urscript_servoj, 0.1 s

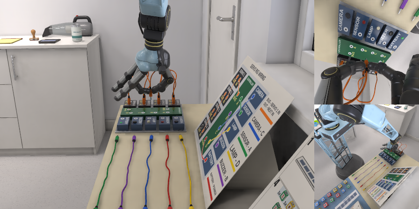R joints 22 67 48 105 118 -32 61, 683 225 109, 0 27 -96, -100 4 1, 4, tips 0 -15 157, 30 124 157, 0 13 160, -30 123 159. Torso joints 580. Base. Camera 339 -862 463, 30 89 -33, 95 -33 -2
servoj([0.3815, 1.1725, 0.8396, 1.8291, 2.0676, -0.5605, 1.0614])
rq_move(248)
set_thumb([0.000, -0.015, 0.157])
set_index([0.030, 0.124, 0.157])
set_middle([0.000, 0.013, 0.160])
set_ring([-0.030, 0.123, 0.159])
set_torso([0.580])
set_base([0.000, 0.000, 0.0000])

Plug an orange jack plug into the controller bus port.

servoj([0.3877, 1.2903, 0.9440, 1.6511, 2.1140, -0.7556, 0.7239])
rq_move(255)
set_thumb([0.000, 0.002, 0.146])
set_index([0.030, 0.128, 0.154])
set_middle([0.000, -0.016, 0.140])
set_ring([-0.030, 0.126, 0.155])
set_base([0.000, 0.000, 0.0005])
